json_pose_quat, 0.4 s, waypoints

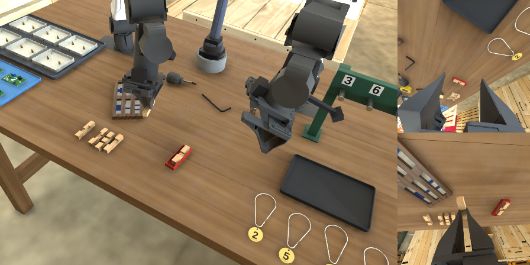R 343 -37 65, 32 7 -95, -17 99 1, 11. L 364 268 122, 8 -34 -94, 97 24 0, 75. Camera 865 284 593, -66 -23 -71, -40 91 9
{"right": {"position": [0.343, -0.037, 0.065], "rotation": [0.164, -0.083, 0.983, 0.019], "gripper": 0.011}, "left": {"position": [0.364, 0.268, 0.122], "rotation": [0.139, 0.608, 0.774, -0.108], "gripper": 0.075}}

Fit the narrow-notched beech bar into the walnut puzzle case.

{"right": {"position": [0.311, -0.099, 0.062], "rotation": [0.125, -0.241, 0.962, 0.028], "gripper": 0.007}, "left": {"position": [0.365, 0.268, 0.122]}}
